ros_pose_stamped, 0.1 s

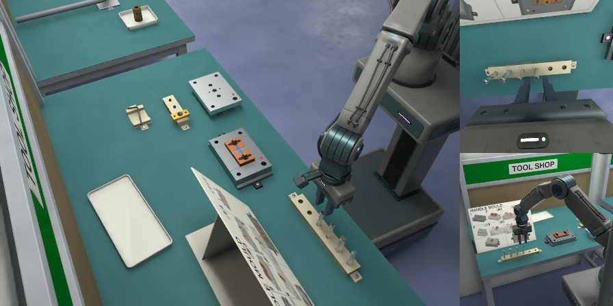R 567 303 106, 0 0 -100, 6 -100 0, 26. Base. Camera 1004 726 943, -26 -61 -75, -91 41 -1
pose: {position: {x: 0.5671, y: 0.3032, z: 0.1063}, orientation: {x: -1.000, y: -0.031, z: 0.001, w: 0.001}}
gripper: {position: 0.0263}
base: {forward: 0.0000, left: 0.0000, turn_left: 0.000}

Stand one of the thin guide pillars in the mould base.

pose: {position: {x: 0.5672, y: 0.3034, z: 0.1051}, orientation: {x: -0.999, y: -0.032, z: 0.002, w: 0.002}}
base: {forward: 0.0002, left: 0.0000, turn_left: 0.000}
